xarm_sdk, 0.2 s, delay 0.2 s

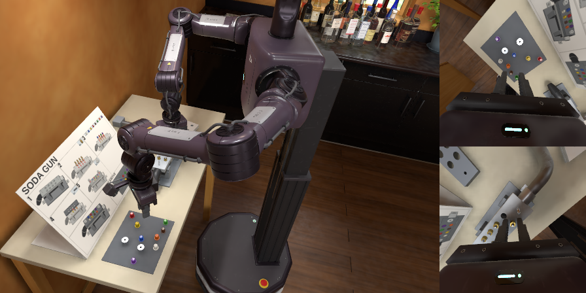R 386 -49 955, 0 0 -100, -87 -49 0, 19. L 446 321 1017, 0 0 -100, 49 -87 0, 25. Base. Camera 314 929 1812, -9 -75 -66, -100 5 9
right.set_servo_cartesian([386.0, -48.8, 955.2, 179.8, -0.1, -60.6])
right.set_gripper_position(144)
left.set_servo_cartesian([445.7, 321.1, 1016.5, 180.0, -0.1, 29.3])
left.set_gripper_position(194)
base.move(0.0, 0.0, 0.0)

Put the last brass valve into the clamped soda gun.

right.set_servo_cartesian([386.3, -54.5, 982.1, 180.0, 0.3, -60.6])
right.set_gripper_position(183)
left.set_servo_cartesian([445.6, 321.1, 1016.5, 180.0, -0.1, 29.3])
